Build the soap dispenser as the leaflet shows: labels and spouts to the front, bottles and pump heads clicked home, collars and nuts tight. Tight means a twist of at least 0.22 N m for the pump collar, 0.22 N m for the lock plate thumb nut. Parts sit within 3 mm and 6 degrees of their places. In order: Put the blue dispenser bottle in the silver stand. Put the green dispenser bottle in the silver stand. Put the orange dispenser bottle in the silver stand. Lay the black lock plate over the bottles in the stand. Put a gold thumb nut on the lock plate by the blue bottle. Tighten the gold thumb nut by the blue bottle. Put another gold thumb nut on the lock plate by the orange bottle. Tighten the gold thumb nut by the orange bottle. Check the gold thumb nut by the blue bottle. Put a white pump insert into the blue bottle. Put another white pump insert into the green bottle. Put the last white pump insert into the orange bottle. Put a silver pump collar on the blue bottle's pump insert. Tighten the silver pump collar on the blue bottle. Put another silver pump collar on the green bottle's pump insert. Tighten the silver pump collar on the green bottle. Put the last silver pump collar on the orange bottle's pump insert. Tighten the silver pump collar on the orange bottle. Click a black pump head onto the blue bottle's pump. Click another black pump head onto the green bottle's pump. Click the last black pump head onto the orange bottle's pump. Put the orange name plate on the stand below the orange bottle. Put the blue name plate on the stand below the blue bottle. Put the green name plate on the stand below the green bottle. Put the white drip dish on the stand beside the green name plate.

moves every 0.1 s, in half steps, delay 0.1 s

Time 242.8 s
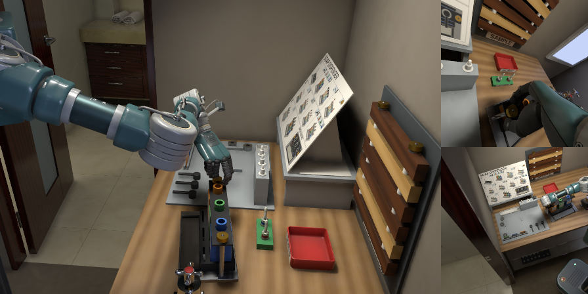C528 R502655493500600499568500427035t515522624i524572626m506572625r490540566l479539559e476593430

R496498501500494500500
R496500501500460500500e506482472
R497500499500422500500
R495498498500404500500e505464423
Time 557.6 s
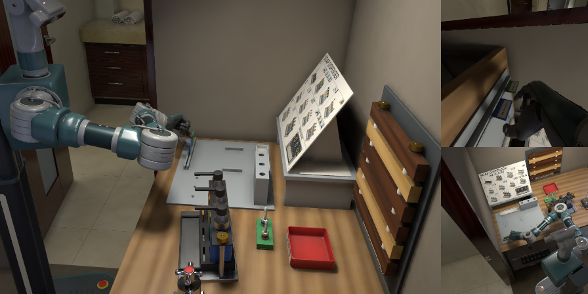C528 R476674584576564494508500600032t515514624i515579626m506544574r490540566l478539560e462629485

Rt501500500i500498500m499500500r500501500l501500500
Rt500504499i500493499m500500499r500501499l500500499
Rt500504500m500500497r500500497l500500497
Rt500506499i501493499l500500497
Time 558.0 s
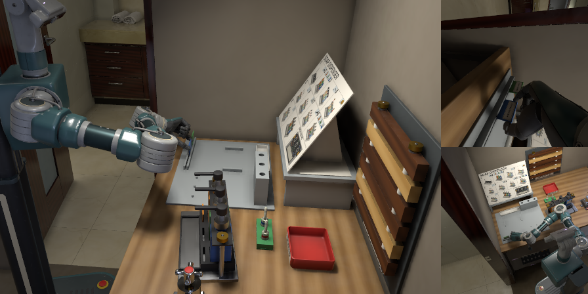C528 R475675584576564494508500600031t515515624i515577625m506544573r490540565l479540559e462629485

Rt500506500m500500497r500500497
Rm500500497r500500497l500501498
Rm500500497
Rm500500497r500501498l500501498
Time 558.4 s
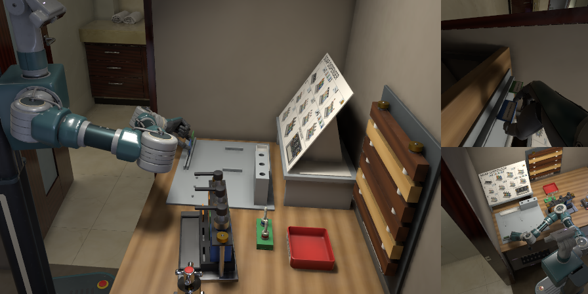C528 R475675584576564494508500600030t515515624i515576625m506544569r490540561l478540555e462629485

hold
hold
R499492503
R499484503
R496480501
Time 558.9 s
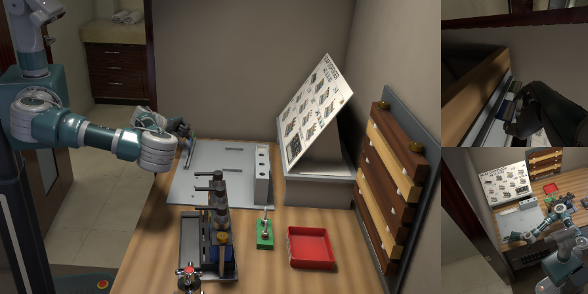C528 R476674584577564494508500600030t515515624i515576625m506544567r490541560l478541554e462629485

R497480499e503480501
R501468497
R507456489
R520448467
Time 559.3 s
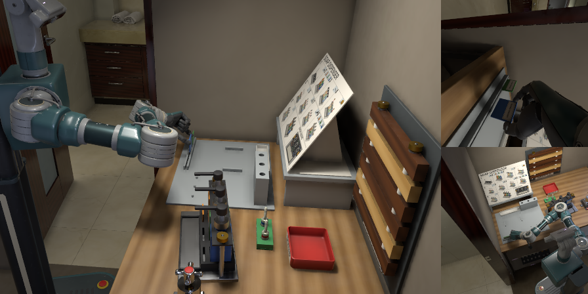C528 R476667583576564494508500600030t515515624i515576625m506544567r490541560l478541554e463623483

R536444442500498500500
R546444418
R550444406500498500500e468450388
R549444402500496500500
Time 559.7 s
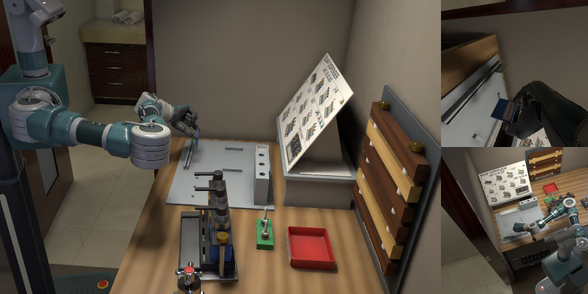C528 R486655567576564495507500600030t515515624i515576625m506544567r490541560l478541554e458614463

R546442401
R540442397500498500500
R536444397500498500500
R531444394498496501500e423468409
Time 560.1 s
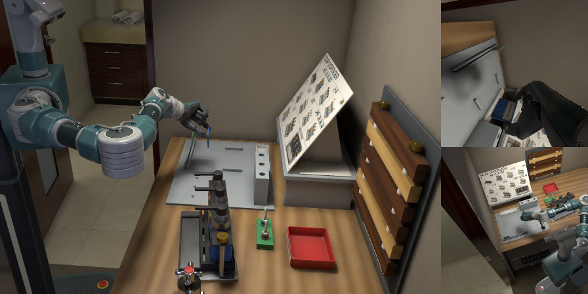C528 R495643544577564497504500600030t515515624i515576625m506544567r490541560l478541554e445606440

R527446391e416470414
R520446390500498500500
R513448388500498500500
R507448388500496500500
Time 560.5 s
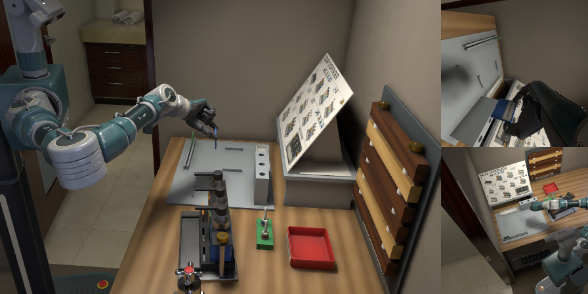C528 R500633523576565498502500600030t515515624i515576625m506544567r490541560l478541554e431603428

R502452386
R494454387498498501500
R487460385498496501500
R479478384
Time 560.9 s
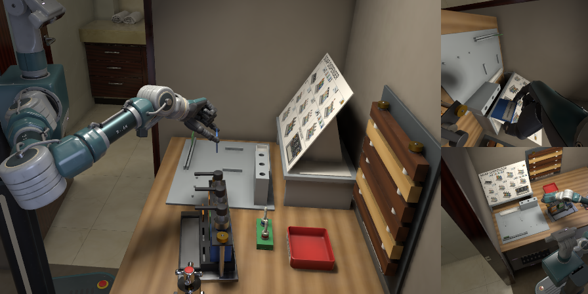C528 R500623498576565500500500600030t515515624i515576625m506544567r490541560l478541554e413606416

R474496381499496498500
R468506382
R460512383498498501500
R454514385498496501500e420534492
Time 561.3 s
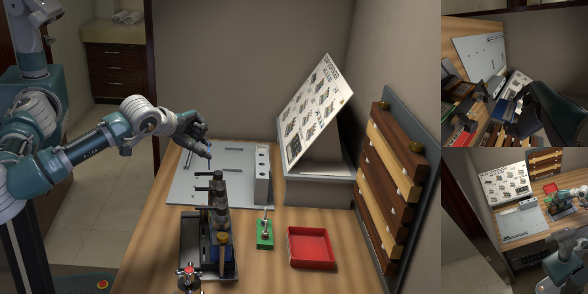C528 R495622471577564502498499600030t515515624i515576625m506544567r490541560l478541554e394613410

R452516390e426536496
R454518406500498500500e436534501
R458526424498498501500
R473546450498498501500
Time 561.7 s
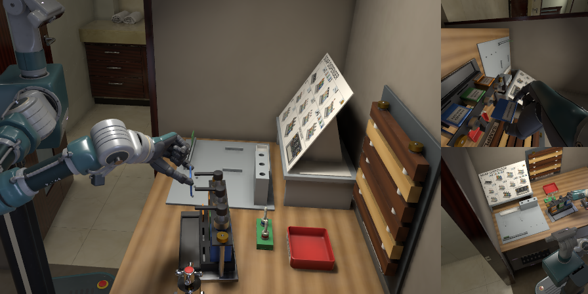C528 R485626449577564504495499600030t515515624i515576625m506544567r490541560l478541554e378620409

R486570473
R492596490
R496614495
R503608497
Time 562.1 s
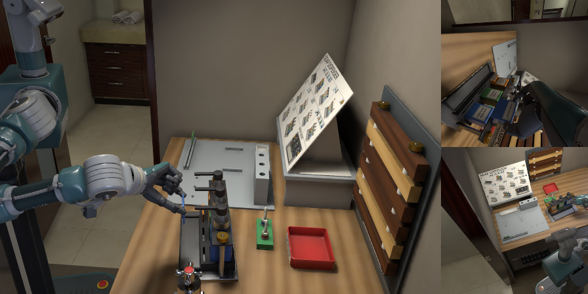C528 R482643443576564504494500600030t515515624i515576625m506544567r490541560l478541554e370624410

R514590497e511510500
R532568501
R546550504
R547540506
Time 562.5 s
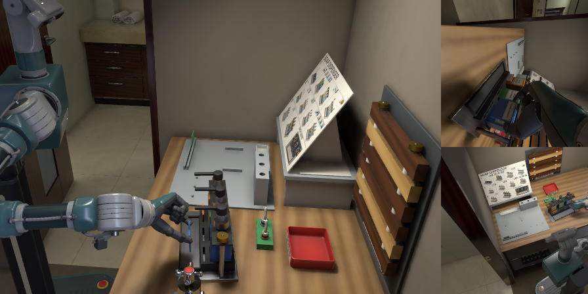C528 R487661442576564504494500600030t515515624i515576625m506544567r490541560l478541554e371625410

R538532505
R520514503
R505502502
hold
